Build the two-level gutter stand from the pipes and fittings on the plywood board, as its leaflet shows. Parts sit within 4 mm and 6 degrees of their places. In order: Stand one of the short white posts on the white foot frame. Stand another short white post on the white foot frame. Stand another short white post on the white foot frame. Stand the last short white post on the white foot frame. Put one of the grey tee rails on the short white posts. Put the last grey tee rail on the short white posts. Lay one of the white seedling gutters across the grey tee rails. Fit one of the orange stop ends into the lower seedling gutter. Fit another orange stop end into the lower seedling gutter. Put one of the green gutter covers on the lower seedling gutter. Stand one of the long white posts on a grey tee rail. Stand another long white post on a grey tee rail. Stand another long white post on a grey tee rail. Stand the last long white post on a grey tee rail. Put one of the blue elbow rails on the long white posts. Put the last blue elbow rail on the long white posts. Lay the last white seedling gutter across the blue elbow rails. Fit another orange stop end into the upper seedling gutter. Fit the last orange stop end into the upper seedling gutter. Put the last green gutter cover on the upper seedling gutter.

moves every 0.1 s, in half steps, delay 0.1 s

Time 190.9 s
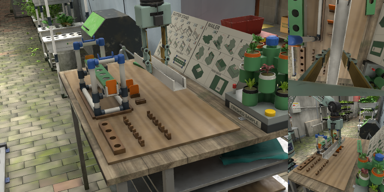C523 R503608577502600500594498534049e399472549

R424424540
R422428540
R418434543
R414438543
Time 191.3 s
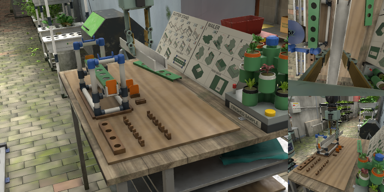C523 R487592585502600500594498534049e384458550

R412444545
R410448546
R406454548
R403460548
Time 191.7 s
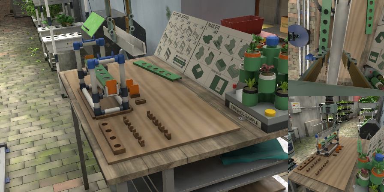C523 R469580594502600500594498534049e368447552

R406470548
R410482546
R428502538
R448522526
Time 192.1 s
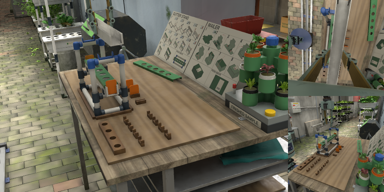C523 R449573604502600500594498534049e353439554

R473532515
R490530505500500504500
R498520502
hold
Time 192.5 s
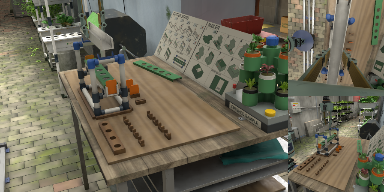C523 R442578607500600500594500534049e351438556

R500500500
hold
hold
hold
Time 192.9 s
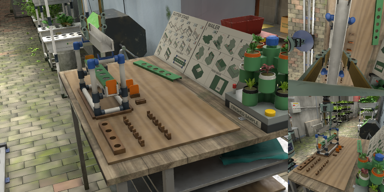C523 R442580607500600500594500534049e352439556

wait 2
R500502500
R500506500
R500510500
R498510500
R498508500
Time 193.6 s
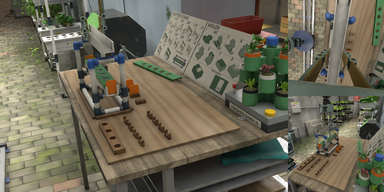C523 R442581607500600500594500534049e352439556

R500508500
R500508500
R500510500
R500508500
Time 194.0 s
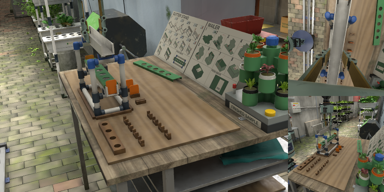C523 R442583608500600500594500534049e353439557

R500508500
R500508500
R500510500
R500510500
